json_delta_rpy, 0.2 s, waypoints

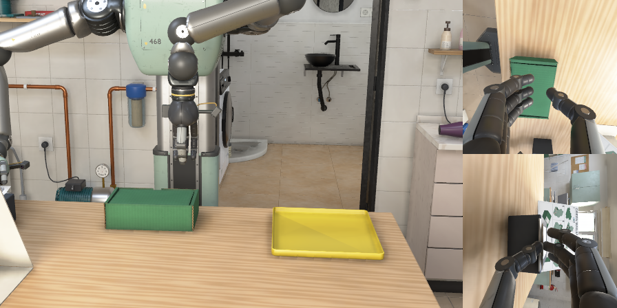R 476 -434 79, 89 42 -18, 16 8 98, 0, tips 0 -3 143, 23 21 147, 0 11 145, -23 21 147. L 494 80 188, 0 0 -100, 100 3 0, 21, tips 0 20 145, 23 -18 146, 0 -18 146, -23 -18 147. Base. Camera 2025 313 595, -97 -7 -25, -7 100 1

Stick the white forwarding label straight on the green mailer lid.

{"right": {"position": {"x": -0.5, "y": 0.4, "z": 0.3}, "thumb": {"thumb_x": 0.0, "thumb_y": 12.0, "thumb_z": -7.5}, "index": {"index_x": 0.0, "index_y": -0.7, "index_z": 0.1}, "middle": {"middle_x": 0.0, "middle_y": -8.5, "middle_z": -3.2}, "ring": {"ring_x": 0.0, "ring_y": -0.3, "ring_z": -0.5}}, "left": {"position": {"x": 0.1, "y": 0.2, "z": 0.0}, "thumb": {"thumb_x": 0.0, "thumb_y": 0.1, "thumb_z": -0.4}, "index": {"index_x": 0.0, "index_y": 0.3, "index_z": -0.1}, "middle": {"middle_x": 0.0, "middle_y": 0.3, "middle_z": -0.1}, "ring": {"ring_x": 0.0, "ring_y": 0.1, "ring_z": 0.0}}, "base": {"forward": -0.1, "left": 0.1, "turn_left": 0.0}}
